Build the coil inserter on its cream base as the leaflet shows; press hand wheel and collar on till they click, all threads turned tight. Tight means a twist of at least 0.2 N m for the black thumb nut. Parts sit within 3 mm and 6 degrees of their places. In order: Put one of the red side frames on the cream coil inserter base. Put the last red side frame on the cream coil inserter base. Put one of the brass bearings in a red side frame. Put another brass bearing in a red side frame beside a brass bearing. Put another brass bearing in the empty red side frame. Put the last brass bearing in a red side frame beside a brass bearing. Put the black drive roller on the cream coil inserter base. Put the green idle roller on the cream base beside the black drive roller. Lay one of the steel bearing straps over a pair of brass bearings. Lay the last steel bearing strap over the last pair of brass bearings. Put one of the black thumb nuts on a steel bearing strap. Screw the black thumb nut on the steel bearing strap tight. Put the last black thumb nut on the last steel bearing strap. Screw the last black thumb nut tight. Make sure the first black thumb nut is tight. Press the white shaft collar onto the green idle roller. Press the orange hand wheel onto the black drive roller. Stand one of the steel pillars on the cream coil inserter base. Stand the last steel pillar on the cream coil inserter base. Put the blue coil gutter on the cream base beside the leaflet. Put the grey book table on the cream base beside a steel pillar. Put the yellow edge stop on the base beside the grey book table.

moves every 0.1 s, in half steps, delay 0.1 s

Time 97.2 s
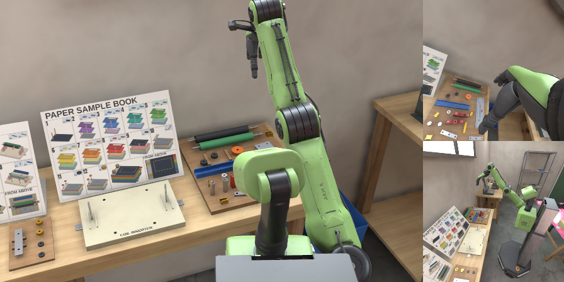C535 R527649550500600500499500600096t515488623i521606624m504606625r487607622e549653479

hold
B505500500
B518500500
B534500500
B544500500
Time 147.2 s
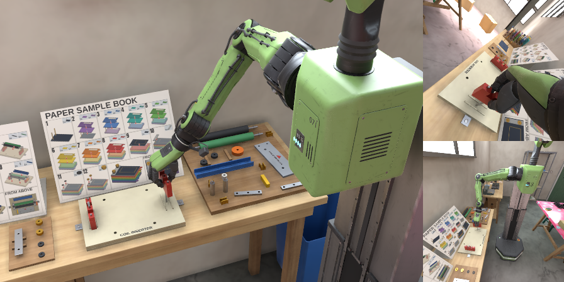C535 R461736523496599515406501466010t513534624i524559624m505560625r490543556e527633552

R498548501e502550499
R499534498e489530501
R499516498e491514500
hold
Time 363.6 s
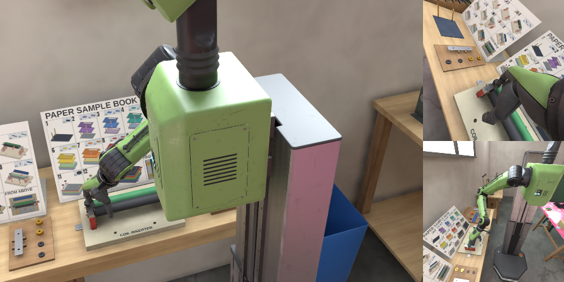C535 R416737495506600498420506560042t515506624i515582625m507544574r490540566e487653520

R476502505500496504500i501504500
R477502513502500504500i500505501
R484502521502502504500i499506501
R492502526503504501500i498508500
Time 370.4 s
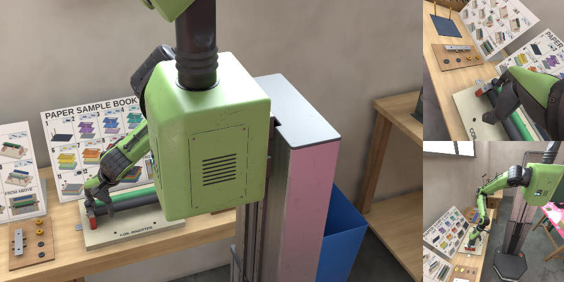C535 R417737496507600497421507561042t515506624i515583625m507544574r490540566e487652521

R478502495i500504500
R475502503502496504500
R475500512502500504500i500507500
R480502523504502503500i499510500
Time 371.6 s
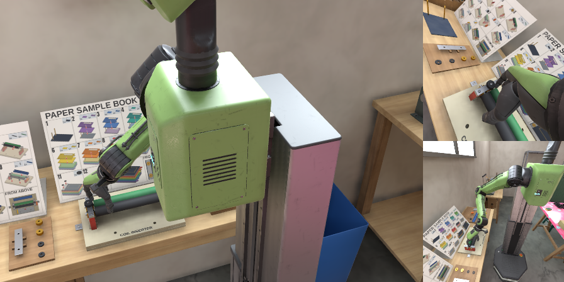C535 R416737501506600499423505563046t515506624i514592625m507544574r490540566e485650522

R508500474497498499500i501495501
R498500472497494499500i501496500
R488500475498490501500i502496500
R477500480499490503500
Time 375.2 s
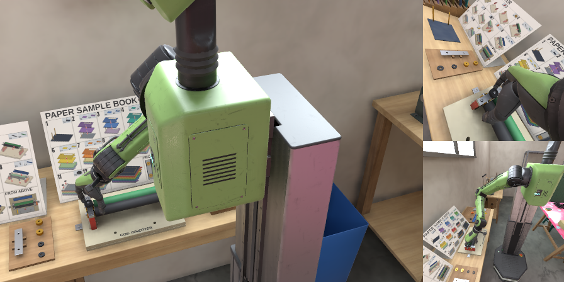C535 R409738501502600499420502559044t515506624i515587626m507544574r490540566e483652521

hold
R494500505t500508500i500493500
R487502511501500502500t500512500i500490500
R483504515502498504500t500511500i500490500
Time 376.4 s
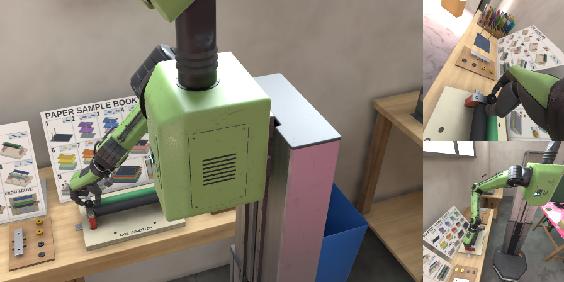C535 R405739504500599512400501495017t515524624i516568625m506544574r490540566e478642527

R507500497520408508500
R507500497517422512500r500500499
R504500500515440513500
R502500499509466509500
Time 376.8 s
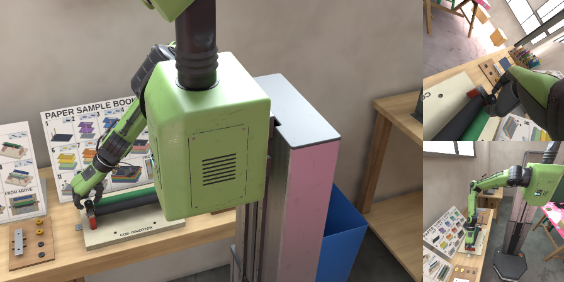C535 R406739504483596520421499439018t515523625i515570626m506544574r490540566e476637529

hold
R502498499500498500500
hold
hold
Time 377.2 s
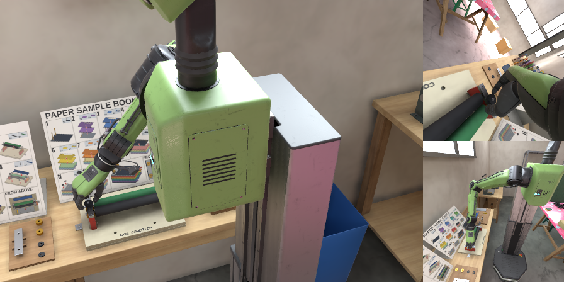C535 R406739504479595521427499431018t515523625i515570626m506544574r490540566e476636529

hold
R500500500
Rt500506500i500494500
hold
Rt500505500i500494500
Rt500500499i500494500
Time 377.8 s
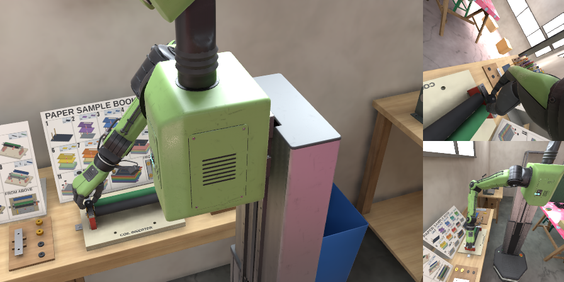C535 R406739504479595521427499431012t515528625i515566626m506544574r490540566e476636529

Rt501515495i502484495m500500499r500500499
Rt503531488i505470487m500500497r500500497
R500500500t505542480i508461478
Rm500500497r500500497
R498500501496510497500t504541480i507462478m500500497r500500497
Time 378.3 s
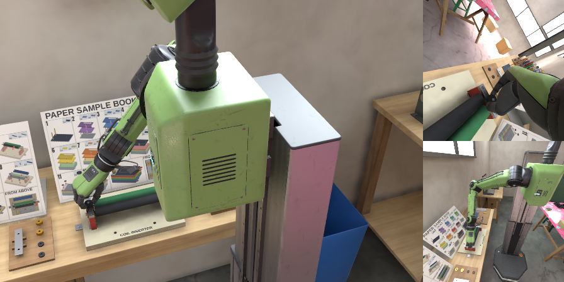C535 R406739504479595521427499431007t516530624i516562625m506544572r490540563e476636529

R496500502494528492500m500500497
R492500502488554488500m500500497r500500497
R491500504482580486500
R494498505480596490500t506541479i507462478m500500497r500501497
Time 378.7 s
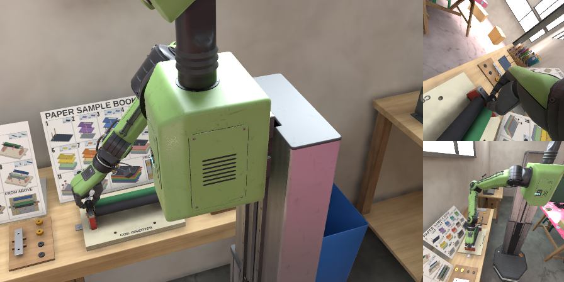C535 R406739504490598519412500453007t514531624i516562625m507544568r490540559e476637529

R495498507480602494500
R497500508480602501500m500500497r500501498
R499498507482604504500
R501498506487596506500
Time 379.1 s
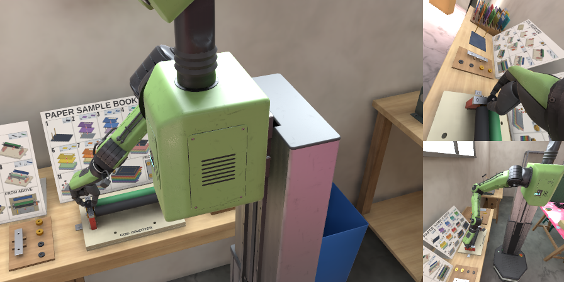C535 R405739504502600506402501521007t514531624i516562625m507544565r490542557e479643526

R503500505490580507500t507540479m500501498r500502499
R504498505494554505500
R504498505498528501500
R504498505500510500500
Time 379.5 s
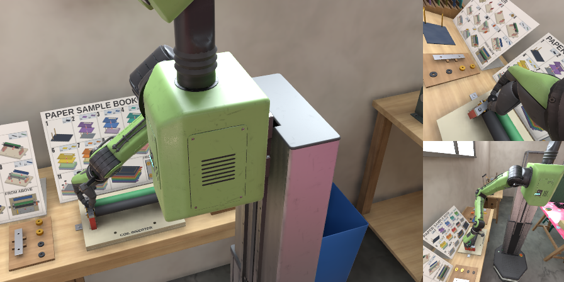C535 R405739504499600499423500564007t513531624i516562625m507545563r490543556e482653520

hold
hold
R504500505498520501500
R506500504497540504500
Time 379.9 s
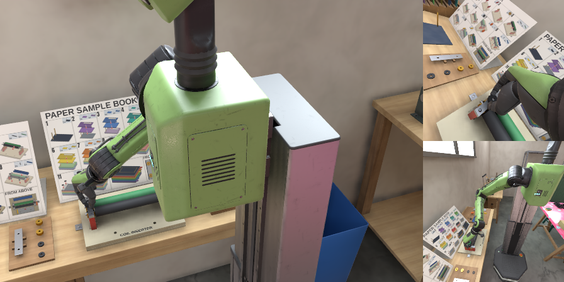C535 R405739504499600498425500566007t514531624i516562625m507545562r490544555e482654520

R506498504495554504500
R506498504496556506500t508540479
R506498504497538504500
hold
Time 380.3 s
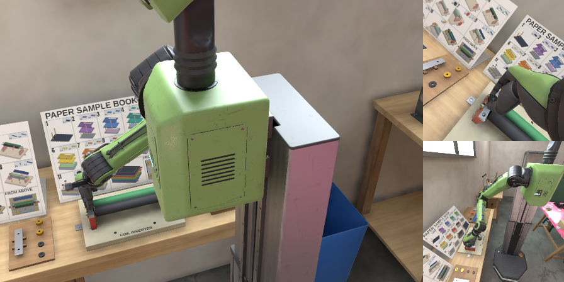C535 R405739504494600496452500588007t513531624i517562625m507545562r490544555e482661515

R507498501
hold
R507498501500506500500
R507498501499522503500t510540479
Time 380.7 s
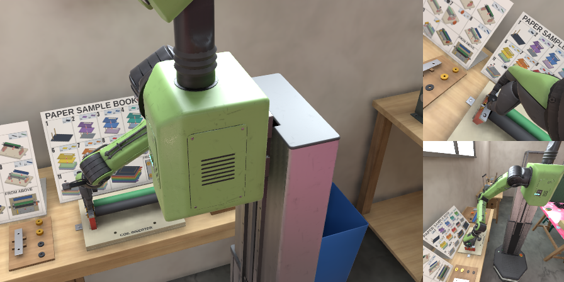C535 R405739504494600496455500589007t514531624i517562625m507545562r490544555e482662514

R507498501498540505500
R507498501498552505500
R509498500499556507500
R508498498500538504500
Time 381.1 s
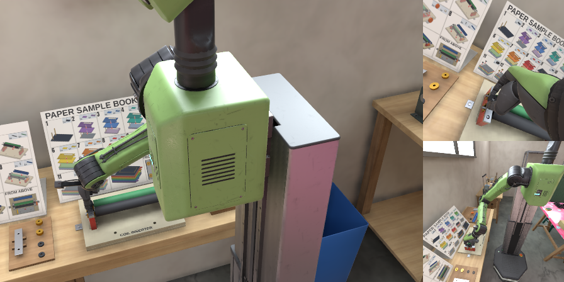C535 R405739504489599497481501598007t516532624i517562625m507545562r490544555e480666510

hold
R508498498500504500500
hold
R508498498500506500500
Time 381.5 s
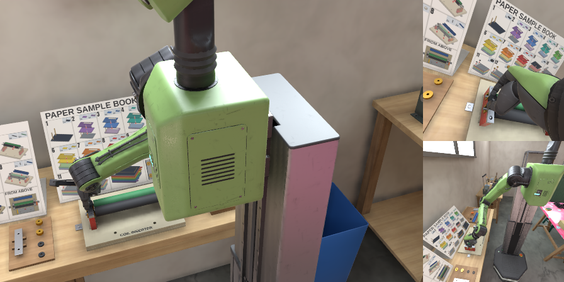C535 R405739504487599498492501600006t515532624i517562625m507545562r490544555e479669507

R508498498501522502500
R508498498501540506500
R510498497502554508500
R509498496503556510500
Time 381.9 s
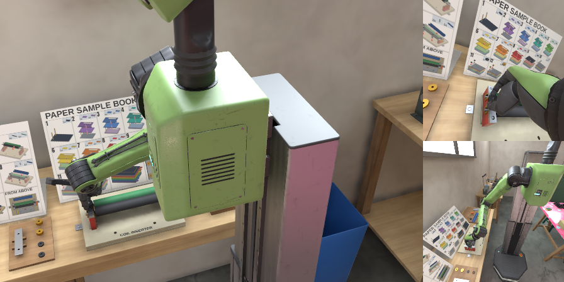C535 R405739505484599501510501600006t514532624i517562625m507545562r490544555e477671505

R509498496503540505500
hold
hold
Rt510530487i503470485
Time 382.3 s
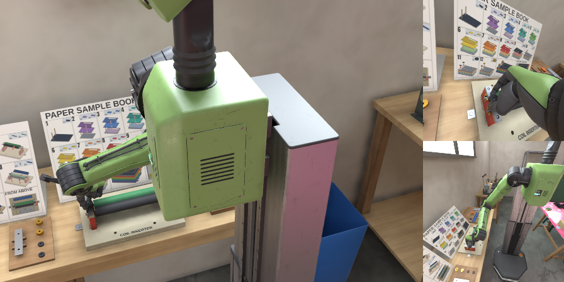C535 R404739505481598506531500595006t512532623i517562625m507545562r490544555e474674501

Rt504511497i501489496
R510498497t500499500i499501500
Rt499498500i499502500
Rt499497500i499502500
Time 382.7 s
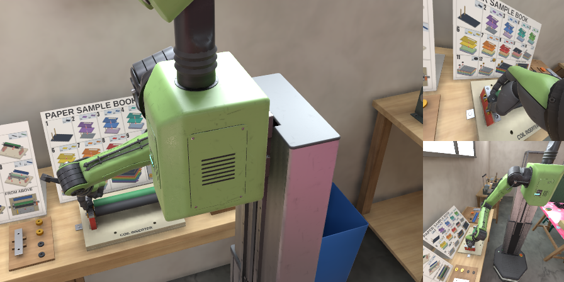C535 R405739504481598506531500595010t512530624i518565626m507545562r490544555e474675501

Rt499497500i500503500
Rt501493500i499507500m500499505r500498504
Rt502494500i498504499m500499506r500497506
Rt503497500m500500506r500498507
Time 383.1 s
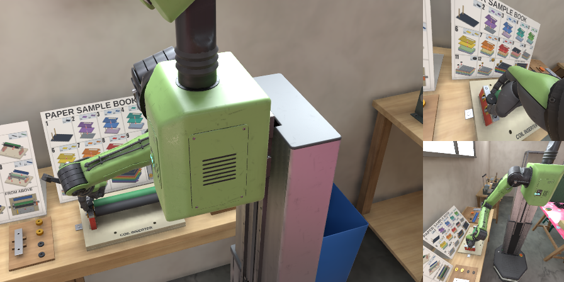C535 R406739504482598506532500595017t512524624i517570626m507544565r490542558e474675501

Ri499500500m500500506r500499506
R500498500m500500505
R500488500503500501500m500500504r500500503
R500474500
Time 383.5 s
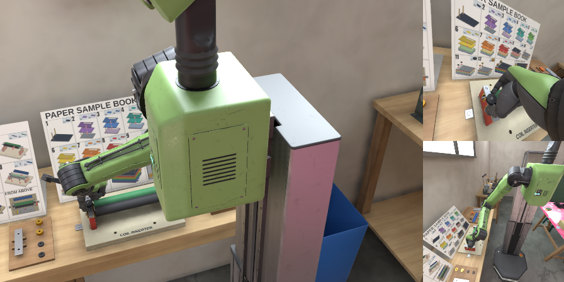C535 R406738504482598506532500595019t515523624i516571626m507544573r490540565e474675501

R499466498505500502500r500500501
R501466497504500500500
R499478498
R500490500
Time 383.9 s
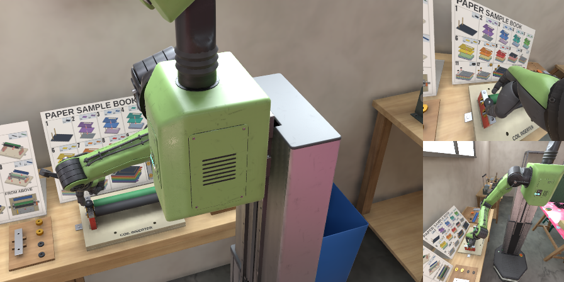C535 R406732504481598509532497595019t515523624i516571626m507544574r490540566e474673503

hold
R500500500500500500500
B499500500
R500500500 B494500500
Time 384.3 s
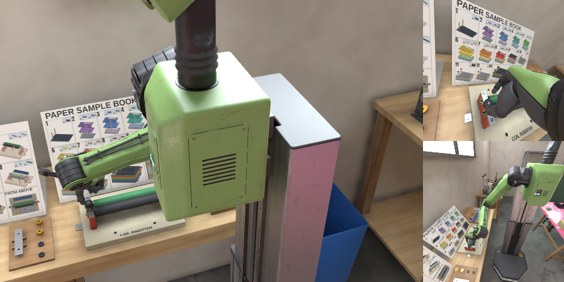C535 R406731504481598510532497595019t515523624i516571626m507544574r490540566e474673503

B484500500
B471500500
B459500500
B449500500
